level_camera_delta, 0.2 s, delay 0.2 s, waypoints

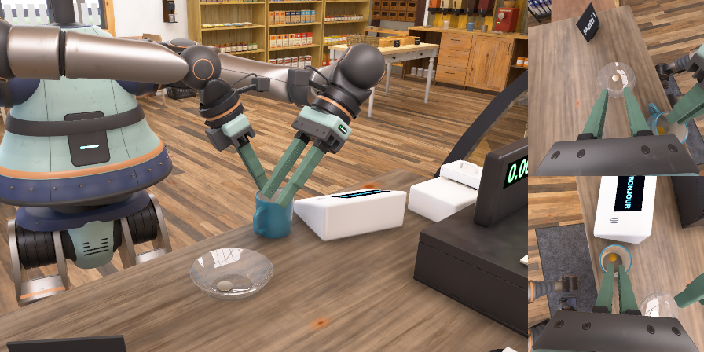R 2 321 755, 44 89 9, 40 -10 -91, 8. L 22 285 631, -55 76 -34, -52 1 86, 29. Camera 1299, 0 38 93, 100 -1 0

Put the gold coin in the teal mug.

R475461493500500500532 L500500500499500500500
